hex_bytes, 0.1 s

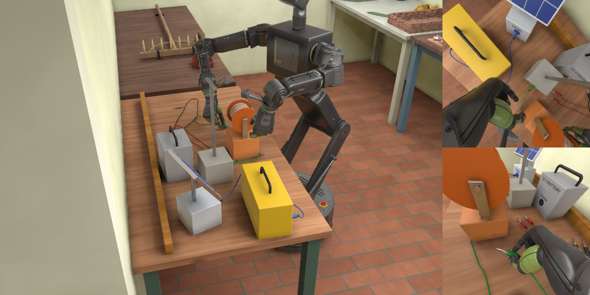R -29 1000 1803, 43 90 -4, -35 12 -93, 2, tips 16 35 124, 16 58 125, 7 45 63, -10 43 56, -22 42 51. L 91 832 1468, -26 59 77, 11 -77 63, 16, tips 16 -25 125, 15 -68 125, 6 -44 75, -10 -40 66, -21 -39 60. Base. Camera 1891, -2 53 85, 100 3 0

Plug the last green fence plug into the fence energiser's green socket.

82A7DD80387E7D1742FFF800800800800800800800800800800800800800800800800800800800800800D60800800800800800800800800800800800800800800800800800800
